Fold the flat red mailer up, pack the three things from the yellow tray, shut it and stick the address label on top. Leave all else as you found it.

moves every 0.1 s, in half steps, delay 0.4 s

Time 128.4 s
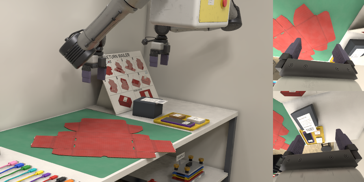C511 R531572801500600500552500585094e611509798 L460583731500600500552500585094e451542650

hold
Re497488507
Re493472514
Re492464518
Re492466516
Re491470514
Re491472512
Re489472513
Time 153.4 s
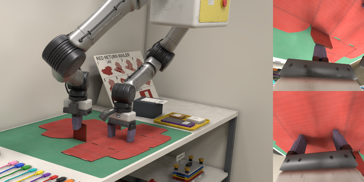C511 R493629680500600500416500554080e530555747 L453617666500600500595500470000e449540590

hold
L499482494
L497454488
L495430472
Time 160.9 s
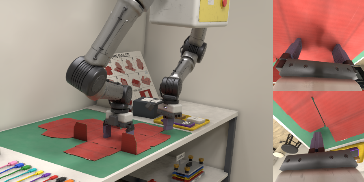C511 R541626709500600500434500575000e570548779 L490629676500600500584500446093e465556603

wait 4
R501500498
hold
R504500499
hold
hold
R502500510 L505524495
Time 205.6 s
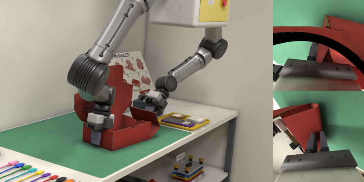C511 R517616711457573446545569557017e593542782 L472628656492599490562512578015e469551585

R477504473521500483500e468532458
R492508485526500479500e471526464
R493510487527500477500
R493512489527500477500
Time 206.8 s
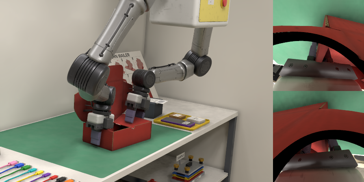C511 R504617696485597482561524576049e571560759 L472628655492599490562512578015e469551584

R505510503516500488500
hold
hold
R508512508500500500490
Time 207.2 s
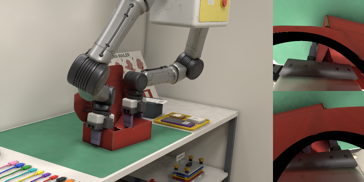C511 R504620696502600503562496578050e561563752 L472628655492599490562513578015e469551584

R515518519501500498490
R518522523501500498490
R516520517501500498465
R513516511
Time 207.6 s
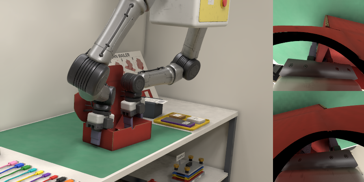C511 R505621697508599510562487578049e559563750 L472628655492599490562513578015e469551585

R505500503500500500500 L505500503500500500500
hold
L505502503
hold
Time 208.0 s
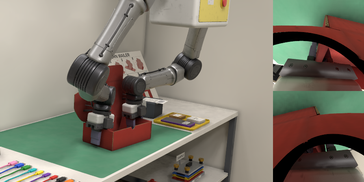C511 R506624699508599510562487578032e561563751 L472628655492599490562513578015e469551585

hold
R501512496508500492500 L503510503
R501522498510500491500 L502516501
R503530497508500492500 L502518501
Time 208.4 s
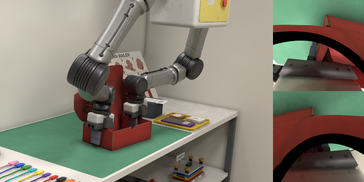C511 R507624700506599508562490578016e562563752 L472627655493599491562512578014e469551584

R503538497
R503542497
R503538495
R501528496
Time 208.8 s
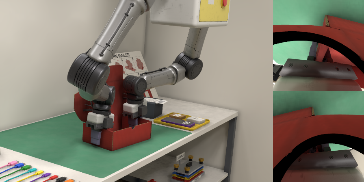C511 R507624700508599511562486578018e561562751 L472627655492599491562512578014e469551584

R503530495
hold
R503528495
hold
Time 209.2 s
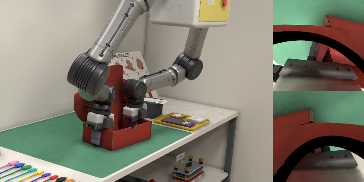C511 R508628701509599511562486577016e561563751 L472627655492599491562512578014e469551584

hold
R501520496505500495540 L504512501498500500520
R501512494505500495540 L505508503
R501504494505500497540 L505502503
R500496492505500497540 L505498503
R501496494505500495540 L505494503
R500490500503500497540 L502492501
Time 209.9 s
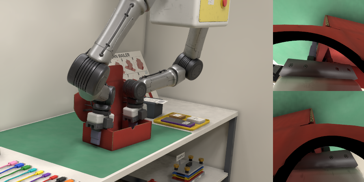C511 R508628701509599511562486577016e561563750 L472627655492599491562512578014e469551584

R498482500500500500538 L500484502500500500500
R500474498499500502500 L502474500501500498500
R501454496495500503500e503492520 L503450497505502495500
R506432499491500506500 L501428496507506494500
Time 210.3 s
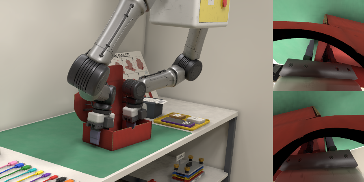C511 R508627700510599513561484577042e560564749 L473627656492599491562512578032e469551584

R523418511490496509500 L496406493507522494500
R550418527490494509500 L496398484506540492500
R577446546493490506500 L495408481504554493500
R593478562496488501500e584458579 L491424480501560496500e451444477
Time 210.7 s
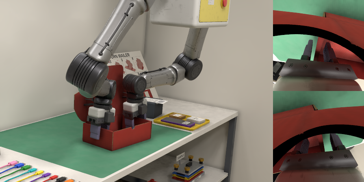C511 R508620699509599511562486577068e561563751 L473620656494600492562510577034e467549582

R598500575498488500500e590444584 L489436480501560498500
R592506583498490500500e591434581 L487444480501560498500
R586510586498492500500e587426574 L487448478500560498500
R579514592500494500500e580418567 L485450481500560498500
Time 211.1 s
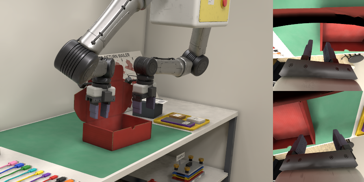C511 R517604705503600504559495581080e571558763 L472600653497600498581503559034e460539574

R573518598500496500500e572412561 L483452490501560498500
R567522599500496500500e562412553 L479456497503560497500
R560530590 L471460507505558497500
R551540576500498500500 L464462521509558496500
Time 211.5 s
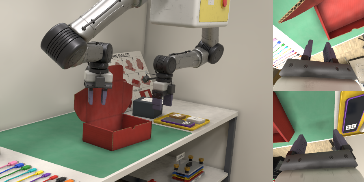C511 R536605722502600503552496585080e590545780 L470586648498600500598502518034e451528570

R531548546 L454470542513554493500
R513548520 L448480558516548490500
R501530504 L452488557514536490500
R500510500 L464494546511524493500
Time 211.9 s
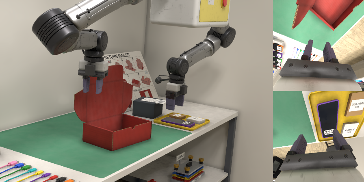C511 R551610743502600503550496587080e603527791 L465577647501600502597500474034e446518568

L482498527505514497500
hold
hold
hold
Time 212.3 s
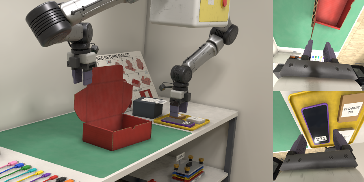C511 R555618749501600503549497587080e605525791 L455571658509599511582499442034e440515572

hold
hold
L500502500
hold
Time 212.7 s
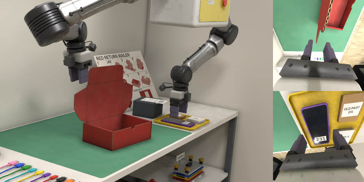C511 R555618749502600503550497587080e605525791 L453571661511599513578499437034e439515574

hold
L500502500
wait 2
R500508502498500500500
R500518502
R500532502498498500500
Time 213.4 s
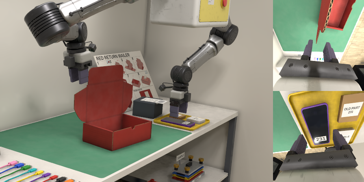C511 R555618749502600503550497587080e605525791 L453572661511599513578499438034e439515574

R500544500498498500500
R500540500
R500530500
R500516502
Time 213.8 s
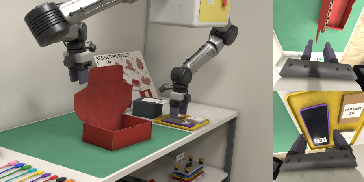C511 R555621749501600502549497587080e605526791 L453572661511599513578499438034e439516574

hold
hold
hold
R500500498500500500497
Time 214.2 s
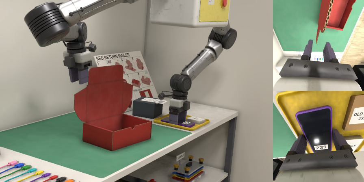C511 R555629749501600501549498587080e604530789 L453572661511599513578499438034e439516574

hold
R500500498
R500500498500500500497
hold
R500500500500500500497
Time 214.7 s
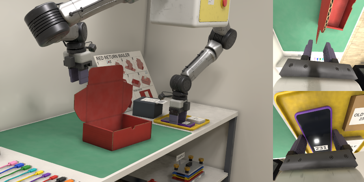C511 R555629749501600501549498587078e604530788 L453572661511599513578499438034e439516574

hold
R500500500500500500497
hold
R500500500500500500497
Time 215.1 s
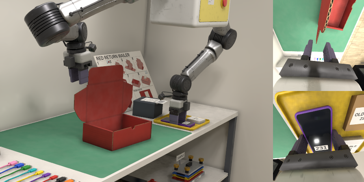C511 R555629749501600502549498587071e603531788 L453572661511599513578499438034e439516574

hold
R500498500500500500497
R500488500
R500474498500498500500
R494450491500492500500
R485432481500480500500
R470434462500462500500e481494515
R460446446500448500500e463514507
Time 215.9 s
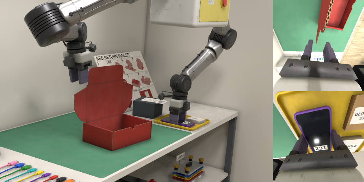C511 R555628749501600501549498587070e604530789 L453572661511599513578499438034e439516574

R454458437500442500500
R456468434500440500500
R456476434500440500500
R451478433500440500500
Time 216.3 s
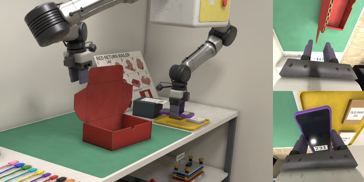C511 R552616745501600502535498594070e603527791 L453572661511599513578499438034e439516574

R444478429498440500500
R439480424498442500500e405546471
R427484417500446500500e390548460
R416490413500450500500e380548446
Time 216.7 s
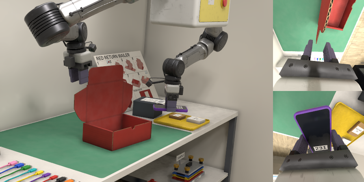C511 R543608731500600502491498600070e592535789 L453572661511599513578499438034e439516574

R411496410500458500500e382540435
R409500413500466500500
R408502415500472500500
R408504417500476500500 L500500500
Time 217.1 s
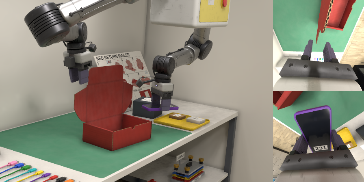C511 R530604715499600501450498587070e572545782 L453572661511599513578499438034e439516574

R411506420500482500500
R419508427498490500500
R435508443498496500500
R454508462
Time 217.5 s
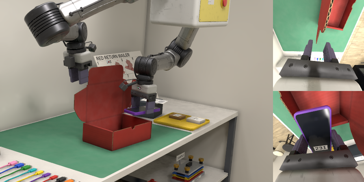C511 R510605695499600501428498570070e548552767 L453572661511599513578499438034e439516574

R477504481
R492500494
hold
hold
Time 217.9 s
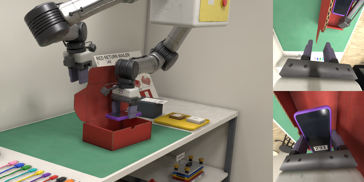C511 R493606680499600501422499563070e533554751 L453571661511599513578499438034e439515574

R500508502
R500522502
R500542502e501504496
R500560502
